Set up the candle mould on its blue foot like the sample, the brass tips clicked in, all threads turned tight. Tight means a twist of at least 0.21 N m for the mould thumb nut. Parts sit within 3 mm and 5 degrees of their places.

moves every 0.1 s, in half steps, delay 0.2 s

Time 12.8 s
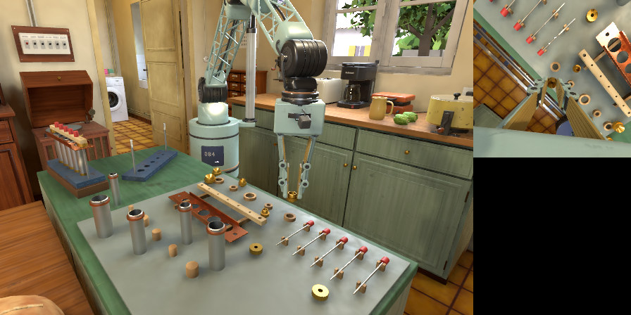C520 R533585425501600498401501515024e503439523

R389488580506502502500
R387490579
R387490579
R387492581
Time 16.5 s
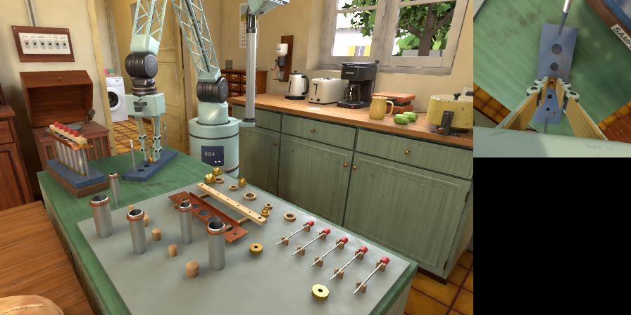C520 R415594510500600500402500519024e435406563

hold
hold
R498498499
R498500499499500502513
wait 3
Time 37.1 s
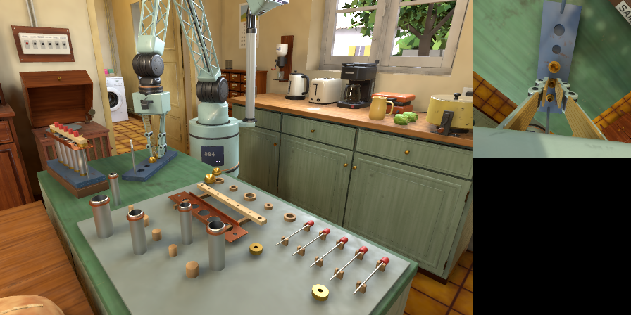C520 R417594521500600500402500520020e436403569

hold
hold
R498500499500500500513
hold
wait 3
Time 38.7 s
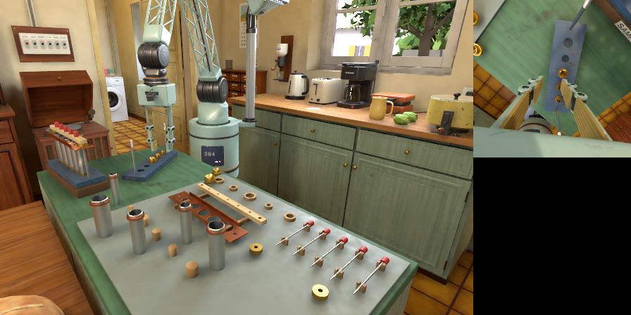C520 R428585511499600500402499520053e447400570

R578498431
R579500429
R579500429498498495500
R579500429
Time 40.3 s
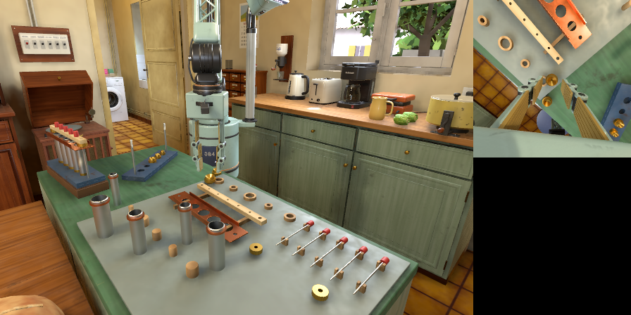C520 R477587468499600500401499515053e472414545

R500538500
R500530500
R500516500
R500504500
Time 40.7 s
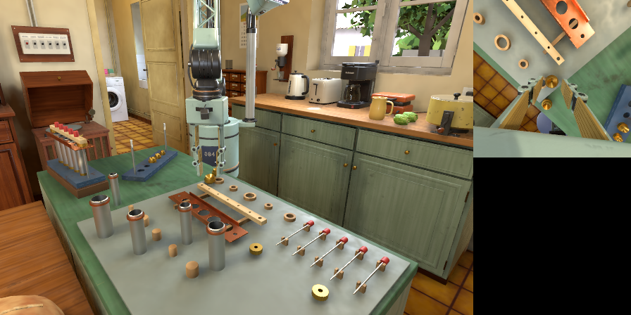C520 R477593468500600500401500515053e472417541

hold
R500500500500500500470
R500500500
hold
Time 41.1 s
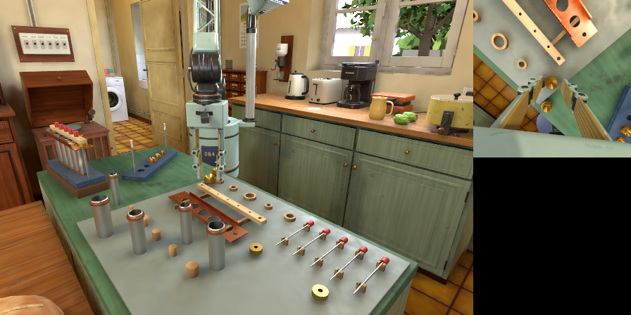C520 R477594468500600500401500515053e472417541

hold
hold
hold
hold
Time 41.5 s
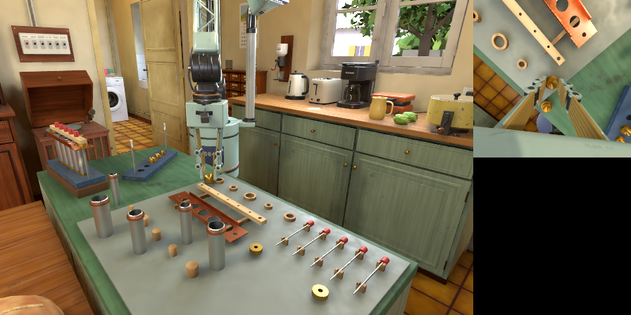C520 R477594468500600500401500515033e472417541

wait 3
R500484500
R497464501
R477440508
R453430515
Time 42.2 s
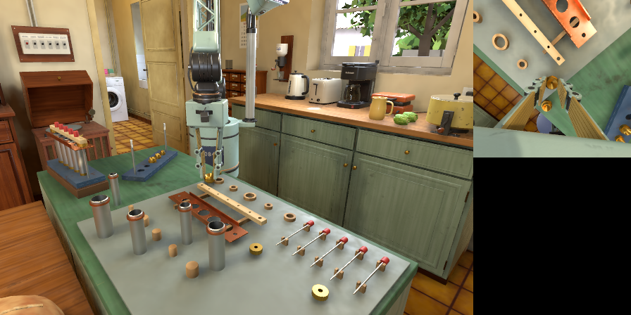C520 R476591468500600500401500515032e472415543

R431428521
R419436523500502500500
R414446525
R411452528502502501500
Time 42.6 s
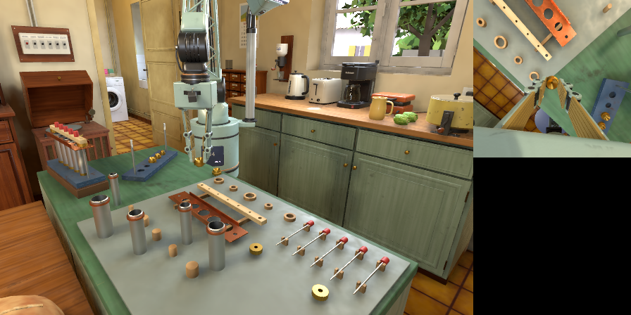C520 R463576472501600499401501515032e464407555

R406462528503502503500
R403470529503504503500
R401482530
R398492532
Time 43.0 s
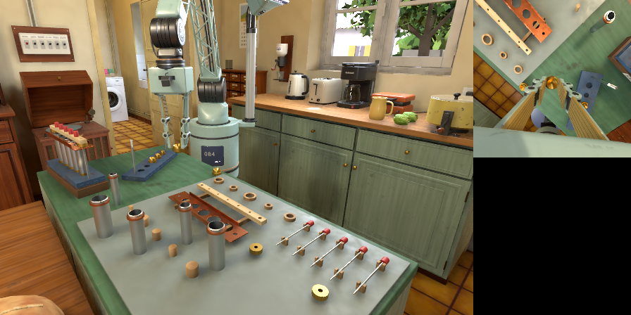C520 R444568477501600499402501517032e455403564

R398506532501502503500
R401518530
R411536528502504505500
R424552523
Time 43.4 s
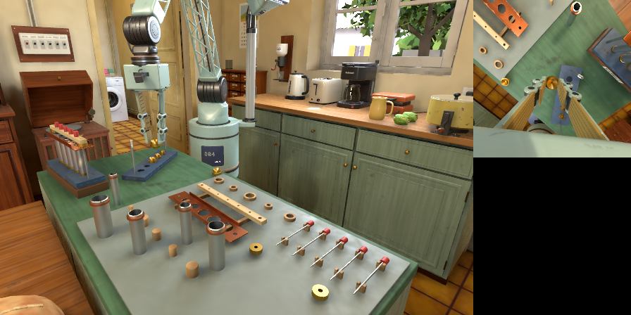C520 R420569485502600499402502519032e445402567

R446568515
R469576511
R487574505
R497558501
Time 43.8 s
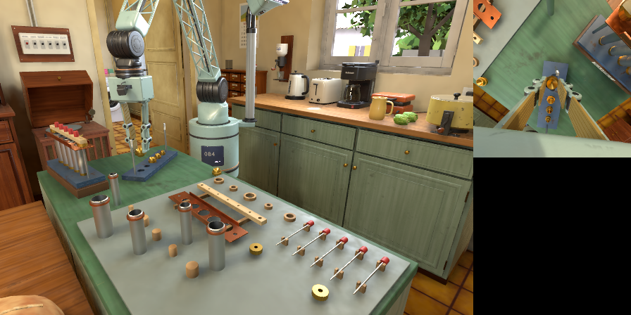C520 R410583488500600500402500520032e436407560

R500532500
R500510500
hold
R500500500
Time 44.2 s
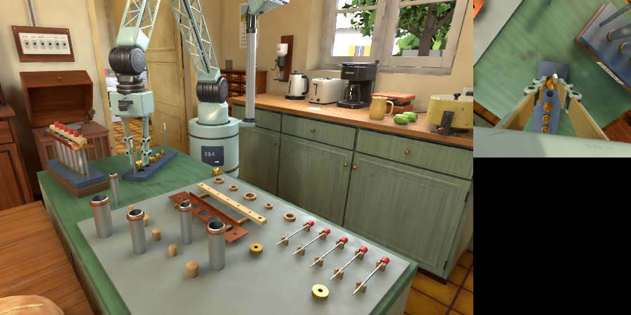C520 R410589488499600500402499520032e435411555

R500502500
R501508498499500502500
R503516499498500506500
R503520499
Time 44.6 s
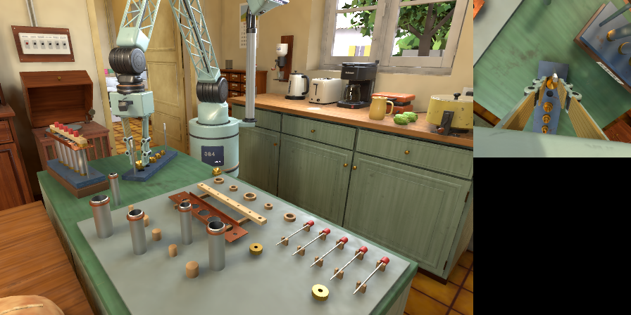C520 R410590488499600500402499520032e435411555

R502520501
R500520500
R500522500
hold
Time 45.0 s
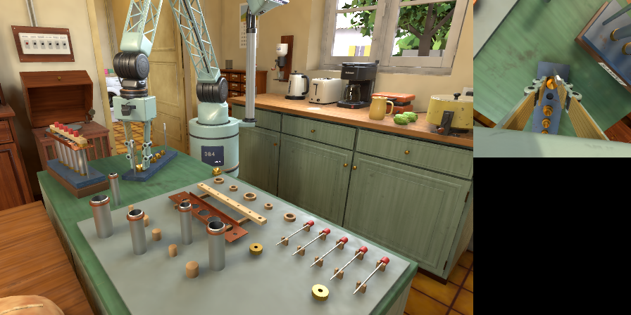C520 R411593488497600499402497520033e435412553

R500522500
R500520500
hold
R500518500
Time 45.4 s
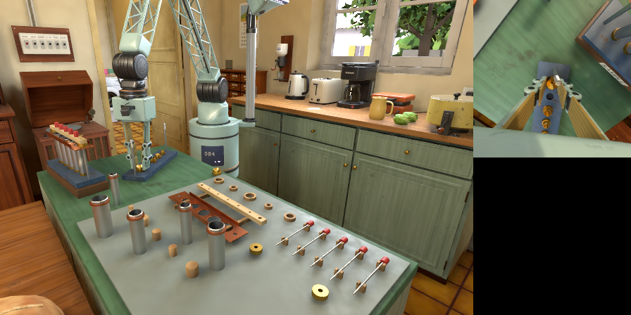C520 R410594488498600499402498520032e435412552

R500508500
R500498500
R500496500
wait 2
R500498500
R500500500501500503512
hold
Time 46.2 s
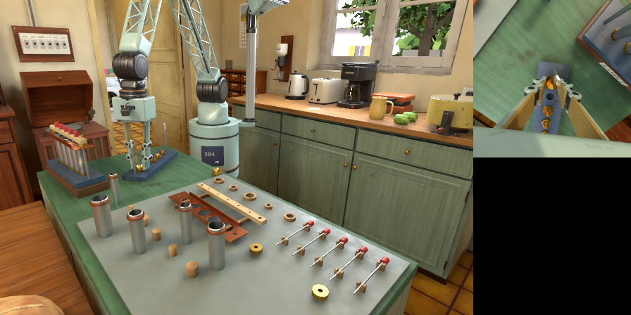C520 R410594488498600499402498520032e435412553

hold
R500502500
hold
hold
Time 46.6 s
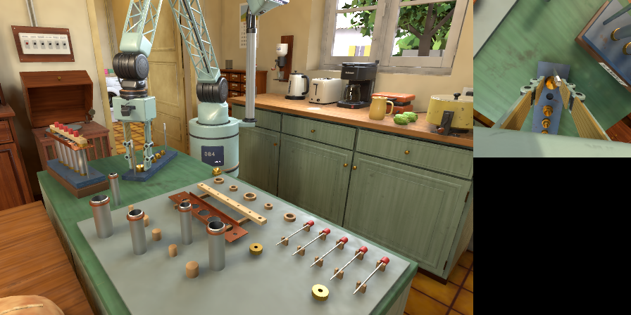C520 R410594488497600499402497520045e435412552

hold
R500482500
R506464500500500500504
R537458500
R572468499
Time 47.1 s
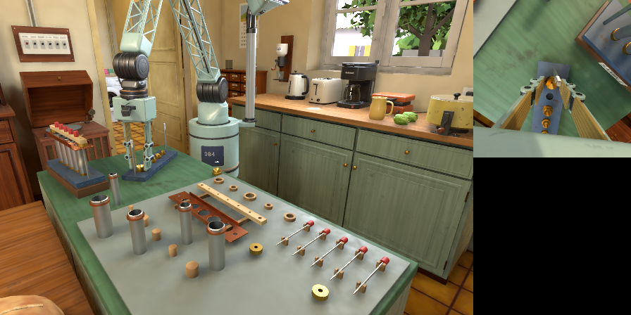C520 R411590488497600499402497520045e436411555

R597484501501498498500
R603494502
R606502500502498496500
R608502501502496496500
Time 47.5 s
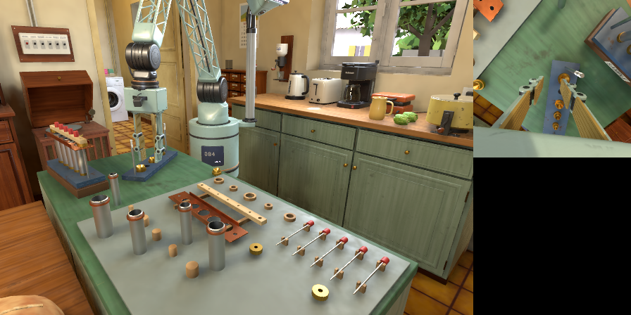C520 R429586488496600499402497519049e447407558

R608502501
R610502500500498494500
R608502499500498494500
R608502501500496494500
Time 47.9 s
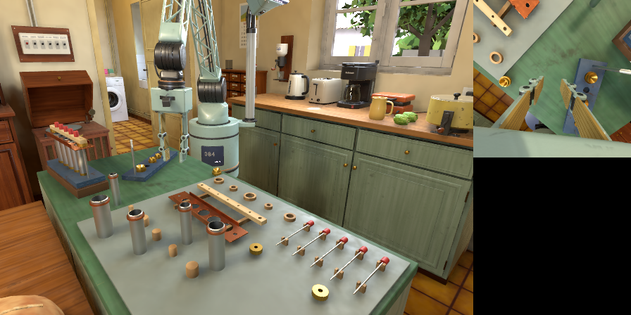C520 R449586488496600500402496517049e459406558

R608502501
R603506502500498494500
R582514501
R556520501
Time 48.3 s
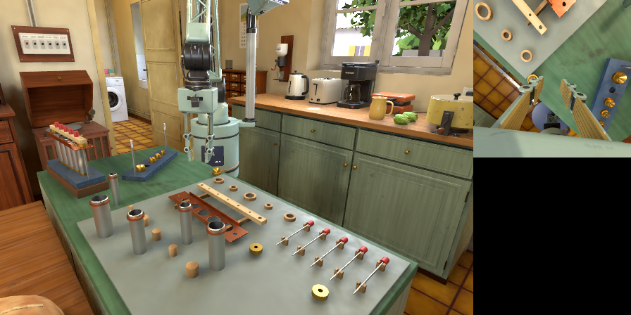C520 R471586488497600500401497516049e471406557

R528516501
R509508499
hold
hold
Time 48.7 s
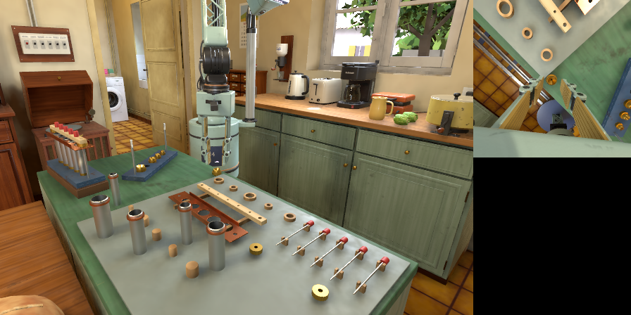C520 R481589488498600500401498515049e475408555

R498514499
R498528499
R498536499
R500528500
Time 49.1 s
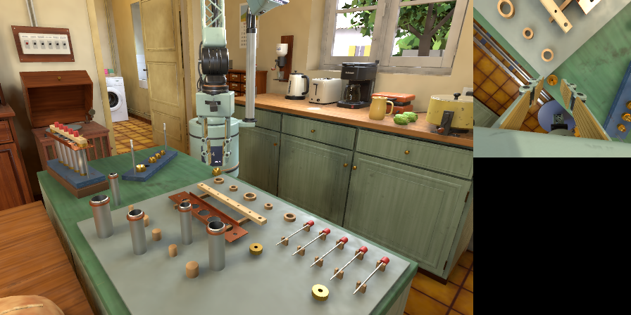C520 R481591488500600500401500515049e475409553

R500516500
hold
hold
R501500498500498500470
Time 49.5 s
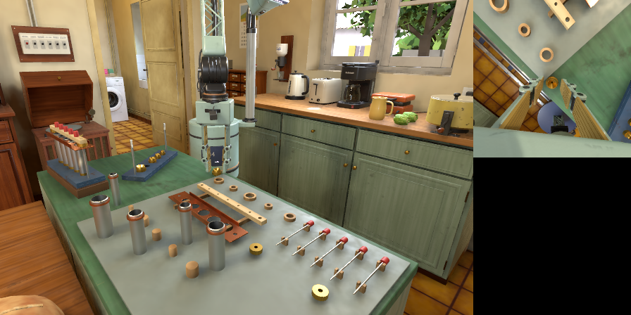C520 R481596488500600500401500515049e475411550

hold
hold
hold
hold
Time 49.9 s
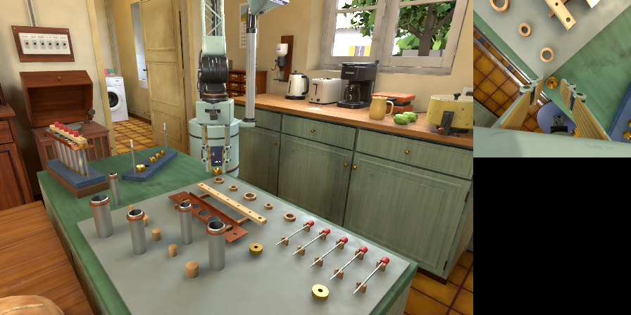C520 R481596488500600500401500514036e475411550

hold
hold
hold
R500482500
R493466501
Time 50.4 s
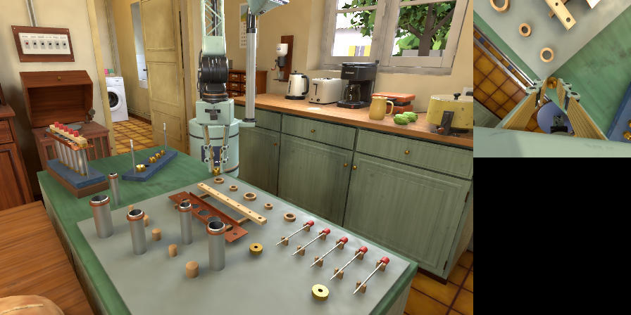C520 R481596488500600500401500514028e475411550

R465458507500502500500
R433466509
R410478515
R401490515502502501500
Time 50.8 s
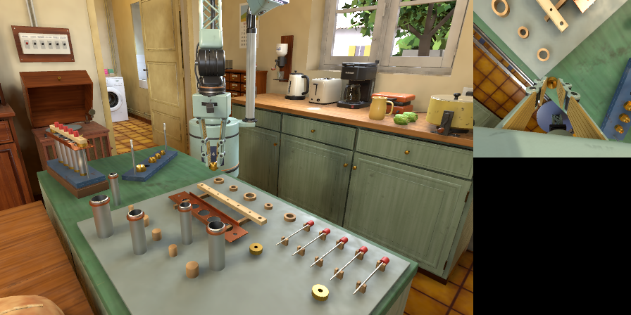C520 R472588489501600499401501515028e470407556

R396500516501502503500
R395498517
R395498517500502504500
R397498518500504504500
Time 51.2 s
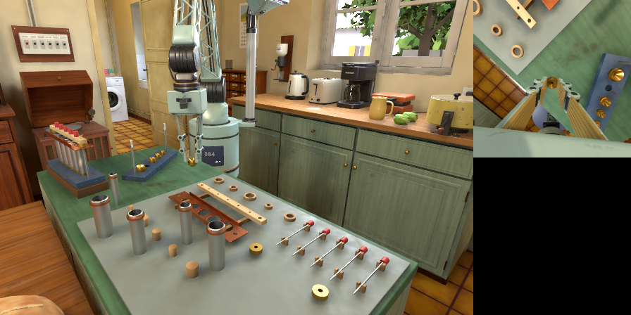C520 R453588492502600500401502516028e458405559

R396500516
R396500516
R396500516502502505500
R400500517
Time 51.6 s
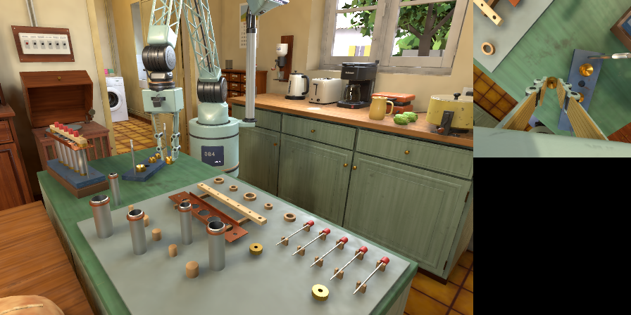C520 R431587496502600499402502518028e445405561

R421506513
R445512508500502504500
R471510503
R491504501
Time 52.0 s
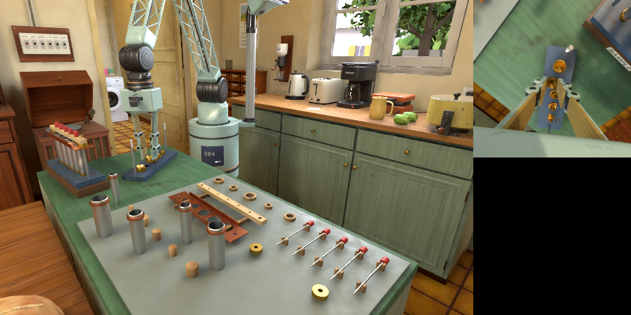C520 R414589499502600500402502519028e436407561

hold
hold
R500510500
R500520500
